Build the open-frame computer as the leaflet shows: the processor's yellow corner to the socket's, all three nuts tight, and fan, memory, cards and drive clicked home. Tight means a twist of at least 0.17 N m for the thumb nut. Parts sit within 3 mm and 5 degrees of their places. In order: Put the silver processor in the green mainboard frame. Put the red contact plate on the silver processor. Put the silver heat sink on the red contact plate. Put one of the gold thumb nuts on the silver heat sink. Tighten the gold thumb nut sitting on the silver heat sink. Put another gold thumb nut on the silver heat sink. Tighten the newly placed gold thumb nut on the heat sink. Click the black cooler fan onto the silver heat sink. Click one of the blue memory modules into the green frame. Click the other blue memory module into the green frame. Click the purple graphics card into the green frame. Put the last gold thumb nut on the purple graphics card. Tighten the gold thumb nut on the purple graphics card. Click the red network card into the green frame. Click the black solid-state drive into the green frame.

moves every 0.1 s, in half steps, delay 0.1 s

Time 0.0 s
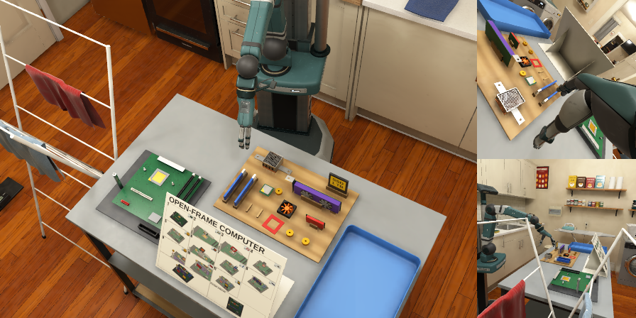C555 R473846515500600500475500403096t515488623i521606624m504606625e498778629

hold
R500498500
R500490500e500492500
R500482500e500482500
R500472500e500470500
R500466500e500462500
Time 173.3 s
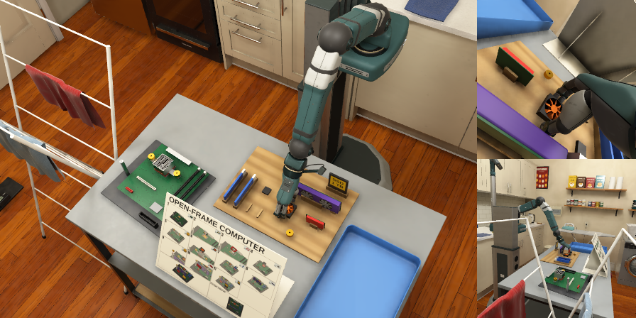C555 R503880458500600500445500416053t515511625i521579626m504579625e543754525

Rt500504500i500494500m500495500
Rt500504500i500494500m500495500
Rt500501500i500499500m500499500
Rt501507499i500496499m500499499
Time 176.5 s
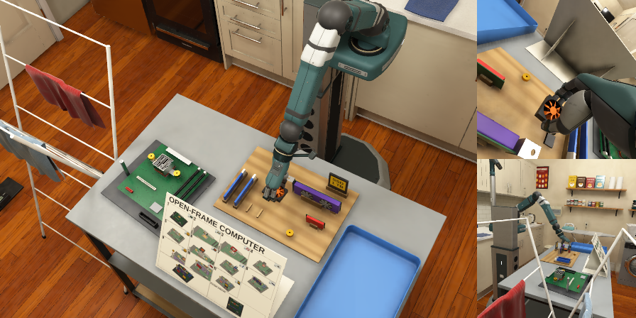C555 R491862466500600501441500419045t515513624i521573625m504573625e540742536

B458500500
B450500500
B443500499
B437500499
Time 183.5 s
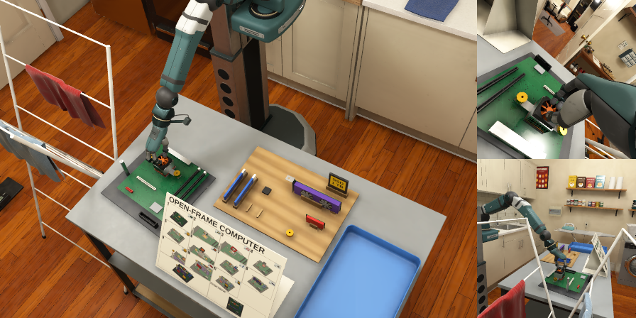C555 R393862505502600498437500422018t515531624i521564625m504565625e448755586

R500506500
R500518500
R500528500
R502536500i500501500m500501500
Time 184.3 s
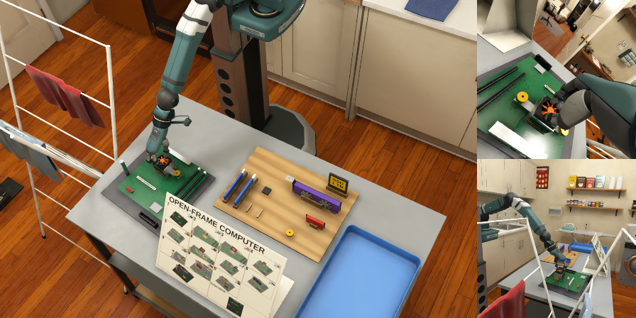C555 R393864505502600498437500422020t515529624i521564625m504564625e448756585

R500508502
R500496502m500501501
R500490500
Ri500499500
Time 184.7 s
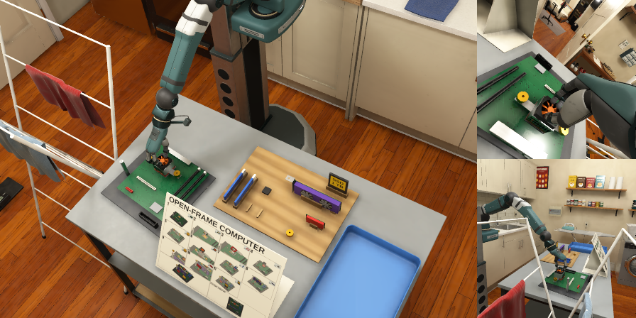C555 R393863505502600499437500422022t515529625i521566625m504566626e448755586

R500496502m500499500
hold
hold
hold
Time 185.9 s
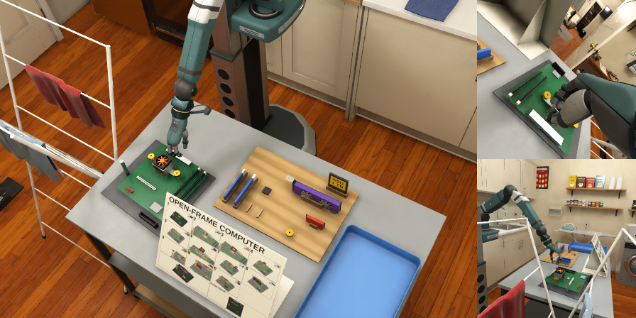C555 R415859511502600502447502415021t515529625i521565625m504565626e458742589

R520520504
R508510502
R502500500
R502500500502500500500
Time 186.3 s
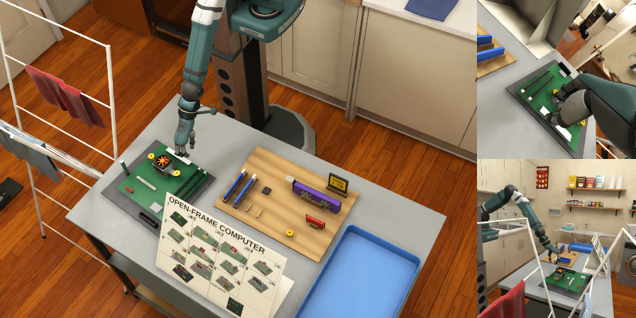C555 R417862512502600502448502415021t515529625i521565625m504565626e458743588

hold
hold
R500500500500500500500
Rt500493501i500511501m500504500
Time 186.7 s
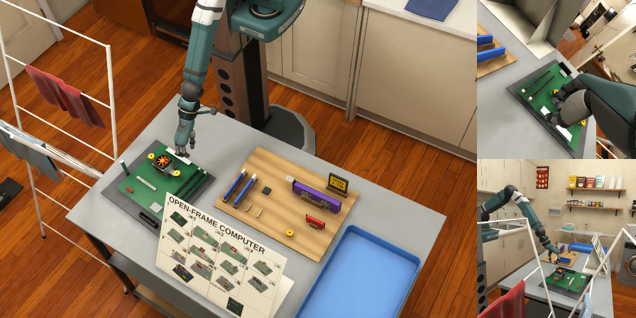C555 R418862512502600502448503414021t515529625i521565625m504565626e458743588

Rt499473501i501532499m500519501
Rt499453493i500548491m500539496
Rt498448484i500549482m500551487
Rt500463483i499531485m500542484
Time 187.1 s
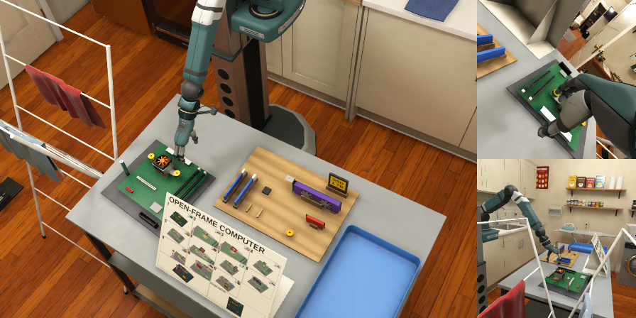C555 R418862512502600502448503414096t514484621i521613618m504604622e458743588

Rt499480486
Rt502493493i500507495m500511493
Rt501497496m500506496
B501500500
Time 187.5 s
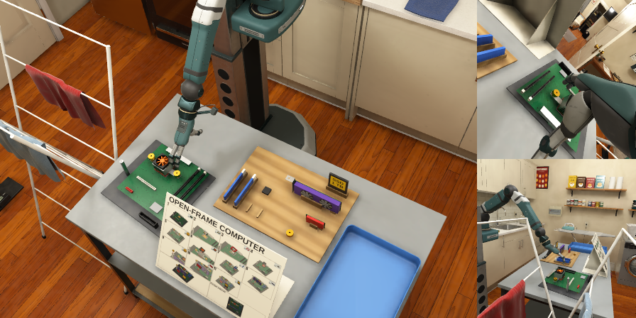C555 R418862512502600502448503414096t515465607i521629607m504629609e458743588

B507500500
B519500500
B534500500
R504500498 B548500501
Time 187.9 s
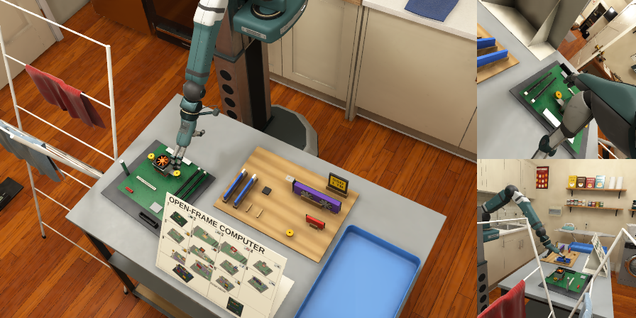C555 R425862507502600502448503414096t515464606i521630607m504631608e464743584

B557500501
B563500501
B566500501
B565500501
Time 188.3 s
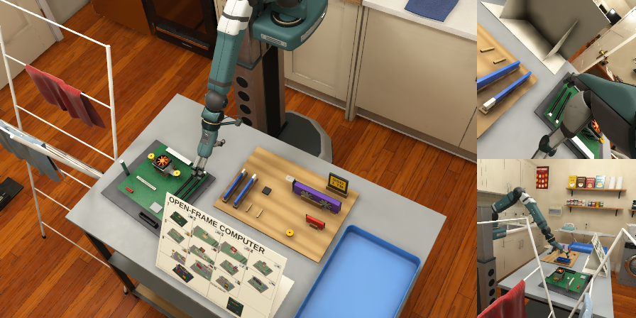C555 R444862494502600502449503414096t515464606i521630607m504631608e485743570

B560500501
B551500501
B540500501
B527500501
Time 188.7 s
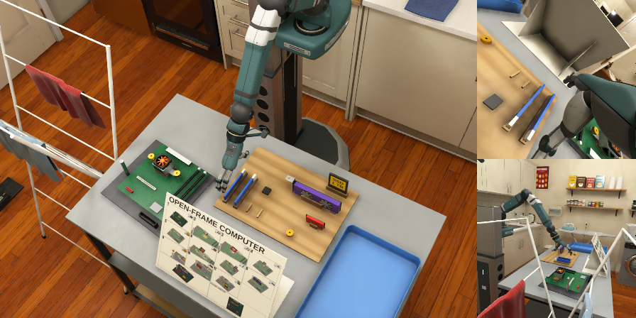C555 R463862482502600503449503414096t515464606i521630607m504631608e503743558

B513500500
hold
hold
hold
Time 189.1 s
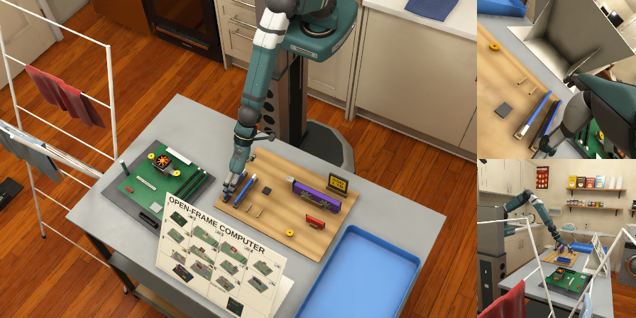C555 R465862480502600502449503414096t515464606i521630607m504631608e506743557

hold
hold
hold
R510514496500498500500
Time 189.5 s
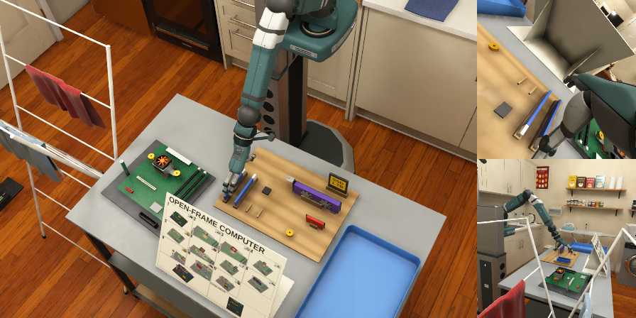C555 R465862480502600503449503414096t515464606i521630607m504631608e506743557

R520528492500496500500
R524532490500494500500
R520526492500494500500
R514516496
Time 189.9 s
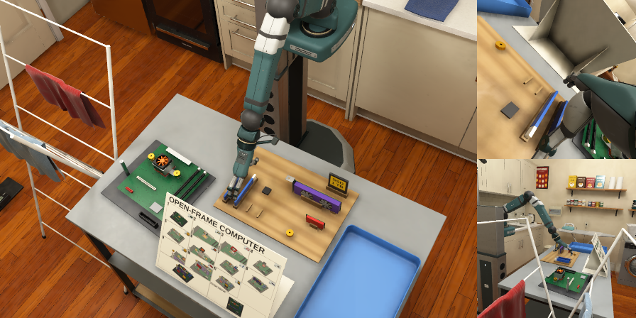C555 R469867479502600503452503413096t515464606i521630607m504631608e507746554

hold
hold
hold
R500514500
R500528498
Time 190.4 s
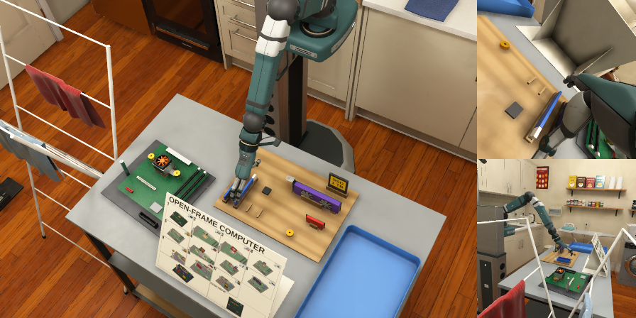C555 R470869478502600503452503412096t515464606i521630607m504631608e507747553

R500532498500500500500
R500528500
R500524502
R500522500
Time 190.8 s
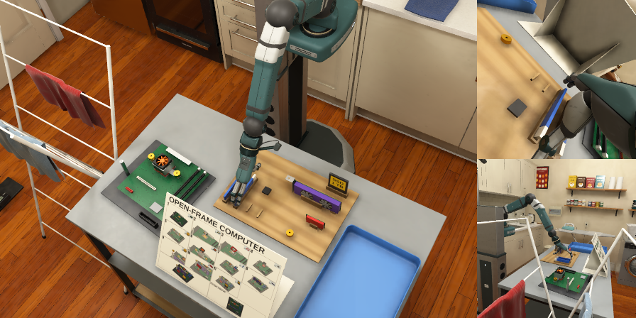C555 R470875478502600503452503412096t515464606i521630607m504631608e505751551

R500514500
hold
hold
R500500500t500504505i500494506
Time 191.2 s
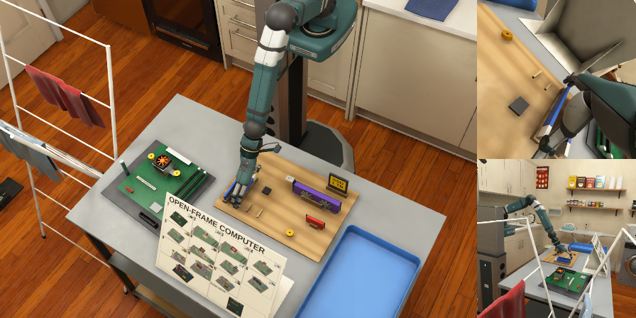C555 R470877478502600503452503412096t515464606i521630607m504632608e505753550

Rt500512510i500488510
Ri500487510
Rt500509506i500486509
Rt501506504i500487508
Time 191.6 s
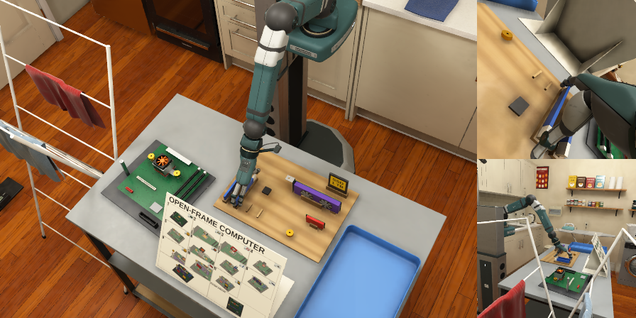C555 R470877478502600503452503412096t515475616i521616618m504631608e505753550

Ri500488506
Rt500503502i500488505
Rt500503501i500491502
Rt500504502
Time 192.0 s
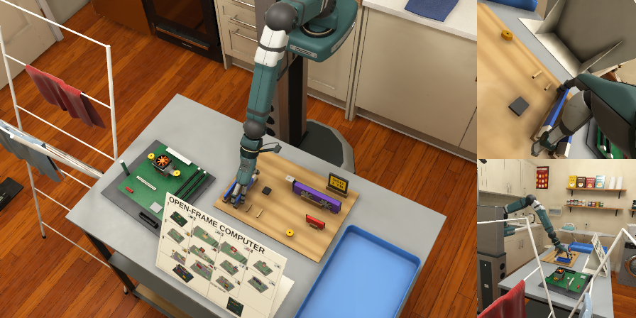C555 R470877478502600503452503412096t515481619i521599625m504631608e505753550

Rt500505503
Rt500506503
Rt500499500i500498501m500498501
Rt500498498i500495501m500497502
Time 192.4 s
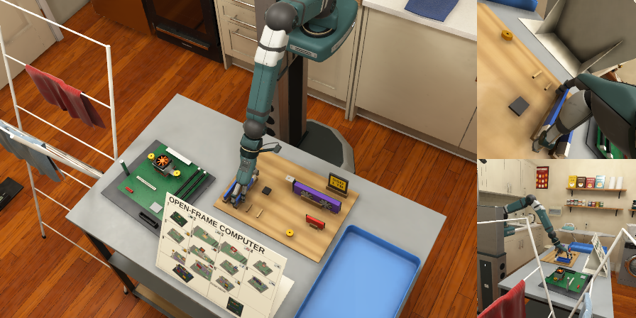C555 R470877478502600503452503412096t515484621i521598625m504632608e505753550

Rt500501499i500493501m500496502
Rt500503500
Rt500505501i500495500m500495503
hold
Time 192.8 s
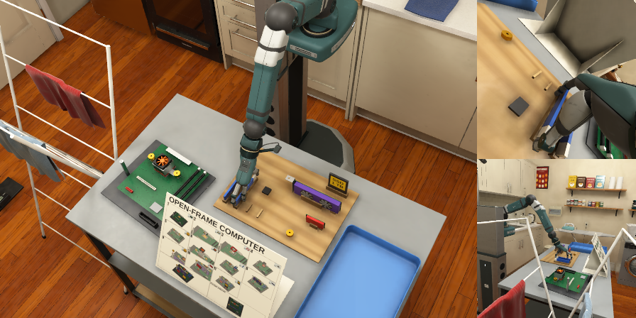C555 R470877478502600503452503412096t515486620i521589626m504630609e505753550

hold
Rt500504501i500498500m500494503
hold
Rt500503501m500493504
R500498500i500499500
R500484500
